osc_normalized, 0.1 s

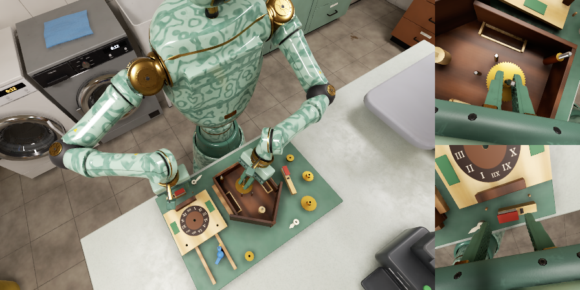R 330 -327 83, -1 0 -100, -8 -100 0, 53. L 426 -119 53, 8 -50 -86, -99 -17 0, 14. Base. Camera 616 -284 808, -43 19 -88, 52 85 -7

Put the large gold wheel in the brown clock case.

[0.000, 0.000, 0.000, 0.000, 0.000, 0.000, 0.03, 0.001, 0.003, -0.010, 0.000, 0.000, 0.000, 1.00, 0.000, 0.000, 0.000]
